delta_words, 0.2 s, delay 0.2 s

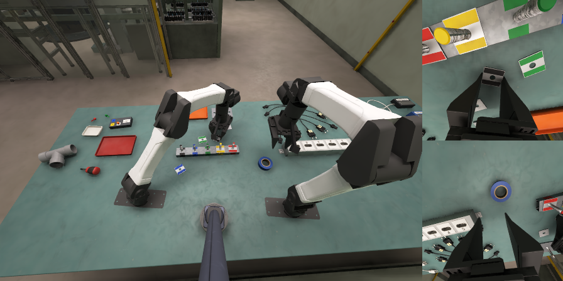R 278 513 336, -1 100 0, -100 -1 2, 49. L 31 623 466, 0 100 -1, -91 0 41, 40. Camera 1435, 0 81 58, 100 0 0

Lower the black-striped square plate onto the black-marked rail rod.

R right 0 tipaway 0 close 1 L left 1 up 11 near 5 tipnear 1 ccw 1 close 11
